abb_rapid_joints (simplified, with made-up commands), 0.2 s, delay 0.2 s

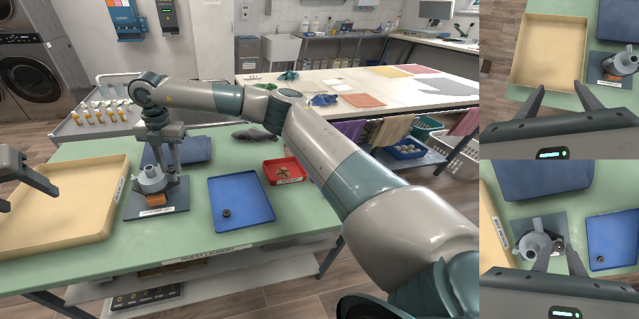R joints 89 17 -81 84 -92 99 98, 654 -37 129, 0 0 -100, -51 -86 0, 35. L joints 87 52 -67 124 -104 101 70, 591 272 210, 40 3 -91, 6 -100 0, 77. Torso joints 687. Base. Head -25 40. Camera 133 -35 562, 69 -33 -64, -43 -90 0
T_ROB_R: MoveAbsJ [89.1,16.7,-80.9,83.9,-91.9,98.6,97.7], v10, fine, tool0;
T_ROB_R: g_MoveTo 35.2;
T_ROB_L: MoveAbsJ [86.6,52.0,-66.7,123.8,-104.0,101.3,70.4], v10, fine, tool0;
T_ROB_L: g_MoveTo 77.0;
Set_torso [686.9];
Set_base [0.0,0.0,0.0];
Set_head [-25.3,39.7];

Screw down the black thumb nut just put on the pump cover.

T_ROB_R: MoveAbsJ [89.4,16.8,-81.5,84.1,-91.5,98.1,37.6], v20, fine, tool0;
Set_base [-0.1,-0.1,0.0];
